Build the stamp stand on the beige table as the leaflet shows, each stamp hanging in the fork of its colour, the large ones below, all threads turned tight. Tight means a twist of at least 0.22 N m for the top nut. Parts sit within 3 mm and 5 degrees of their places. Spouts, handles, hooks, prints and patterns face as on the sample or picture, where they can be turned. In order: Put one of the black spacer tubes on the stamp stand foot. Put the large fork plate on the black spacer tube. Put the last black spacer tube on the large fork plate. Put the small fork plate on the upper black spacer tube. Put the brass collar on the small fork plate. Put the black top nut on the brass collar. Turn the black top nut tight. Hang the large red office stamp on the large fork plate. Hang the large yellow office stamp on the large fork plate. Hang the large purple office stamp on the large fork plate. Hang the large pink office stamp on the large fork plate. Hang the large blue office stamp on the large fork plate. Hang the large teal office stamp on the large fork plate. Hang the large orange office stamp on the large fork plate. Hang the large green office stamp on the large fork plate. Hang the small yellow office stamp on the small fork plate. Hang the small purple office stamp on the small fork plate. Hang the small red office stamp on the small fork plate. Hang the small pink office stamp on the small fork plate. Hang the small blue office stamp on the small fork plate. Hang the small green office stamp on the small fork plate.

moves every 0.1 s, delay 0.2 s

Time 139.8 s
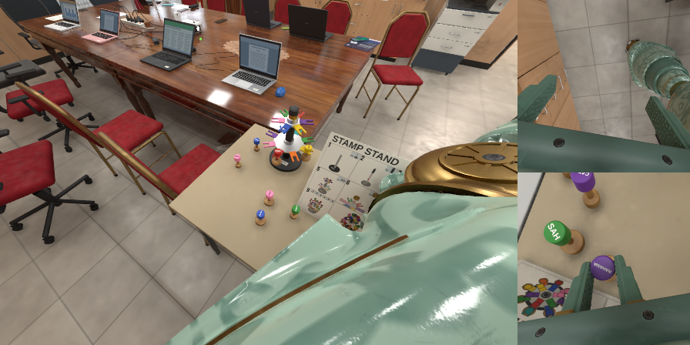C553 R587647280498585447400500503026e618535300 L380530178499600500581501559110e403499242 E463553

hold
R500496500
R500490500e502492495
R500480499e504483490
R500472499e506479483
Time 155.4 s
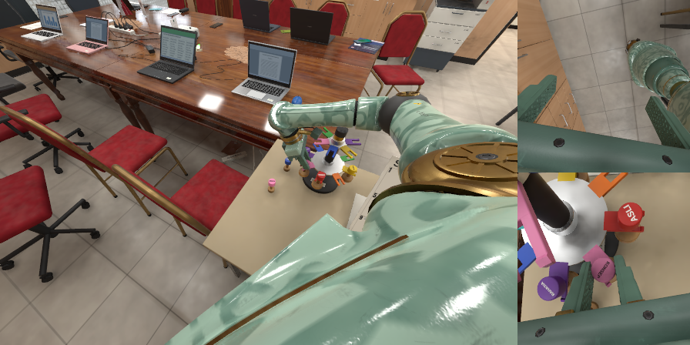C553 R544630355551585485472500404026e579560332 L380530178499600500581501559110e403499242 E463553

hold
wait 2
R500499499
R498496500
R495491501
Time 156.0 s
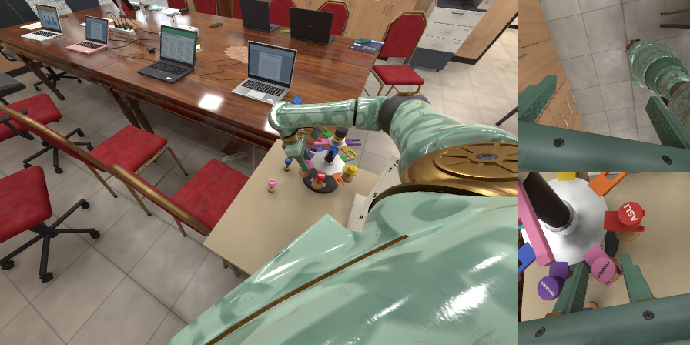C553 R544630355551585485472500404040e578560332 L380530178499600500581501559110e403499242 E463553

R489484498500501500500
R484480493500502500503
R482484479500505500500
R483491463500508500503
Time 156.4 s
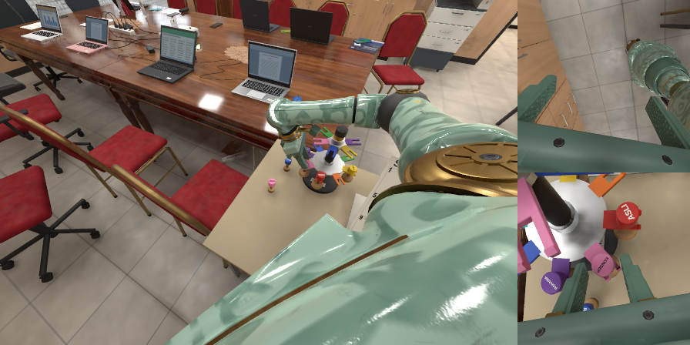C553 R542627355551585485472500404040e577559333 L380530178499600500581501559110e403499242 E463553

R490501450500510500500e506501497
R498509441499512501500e511506493
R503514438499512501500e513508492
R504516436499513500504
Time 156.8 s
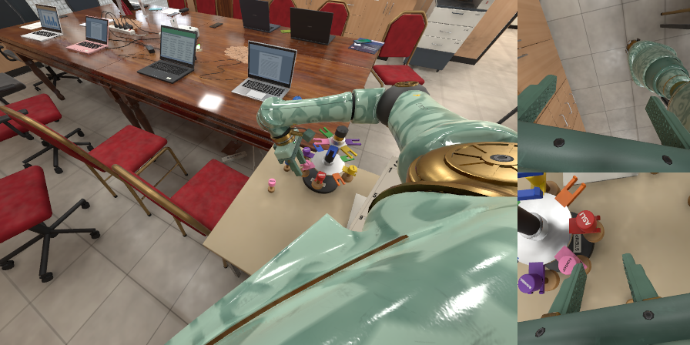C553 R535623341549585481462501407046e577557334 L380530178499600500581501559110e403499242 E463553

R503516436499513500500
R503516437499512500500
R503516439499512500500
R502515444499511500500
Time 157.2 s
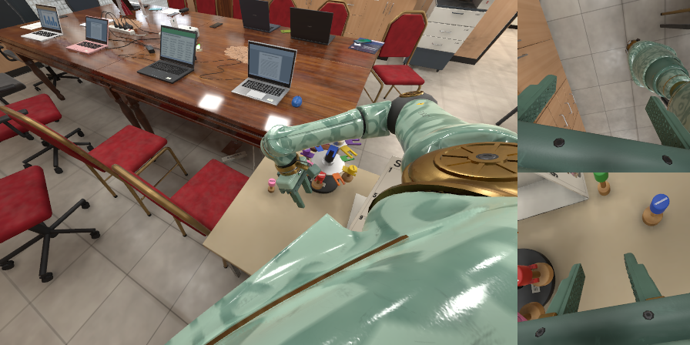C553 R536629314544585472446500416050e581560331 L380530178499600500581501559110e403499242 E463553

R500511457500508500500
R499507472500505501500
R499503487
R500501495499501500500
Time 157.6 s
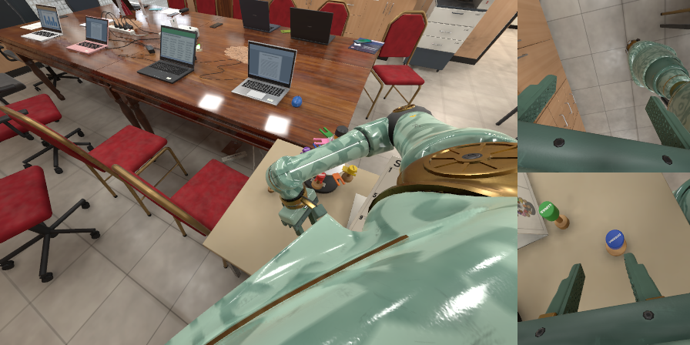C553 R537635292541585466435501424050e582566328 L380530178499600500581501559110e403499242 E463553

hold
hold
R503506497
R507513493
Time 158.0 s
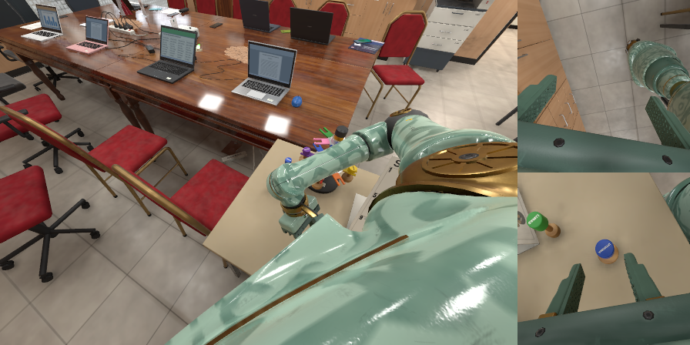C553 R537636288540585465433500426050e582567328 L380530178499600500581501559110e403499242 E463553

R511520488
R513523487500499500500
R510519490
R506511494
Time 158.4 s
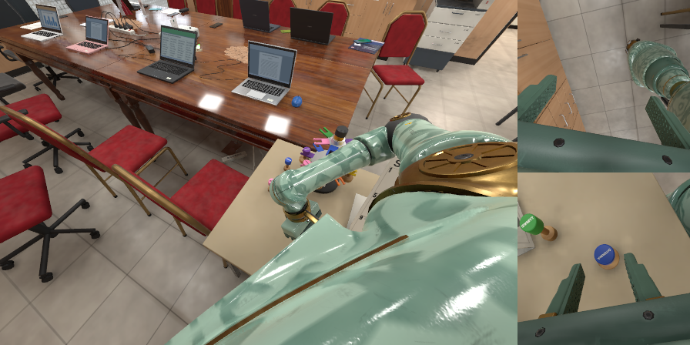C553 R539641286540585464433500426050e583570326 L380530178499600500581501559110e403499242 E463553

R503504498
R501501499
hold
R500500500500500500466
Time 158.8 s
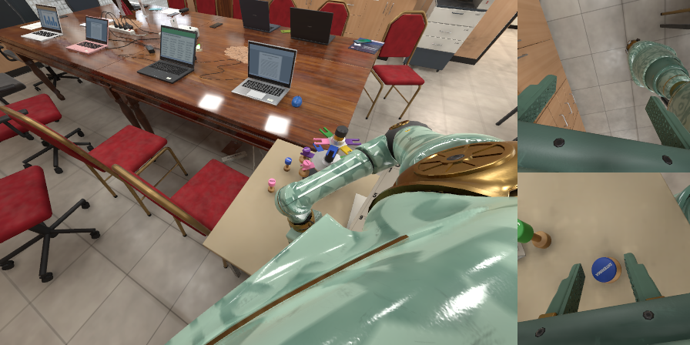C553 R542647283540585465434500425050e584572324 L380530178499600500581501559110e403499242 E463553

hold
hold
hold
hold
